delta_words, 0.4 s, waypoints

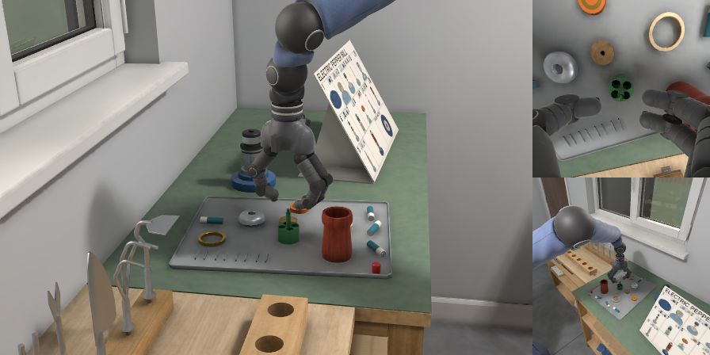R 27 561 1258, -1 100 0, 84 1 -54, 47, tips 0 -35 158, 15 34 160, -15 34 160. Base. Camera 647, -1 37 93, 100 3 0

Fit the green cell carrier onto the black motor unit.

R left 1 down 65 away 2 tipaway 0 close 1i500500500m500500500 B500500500
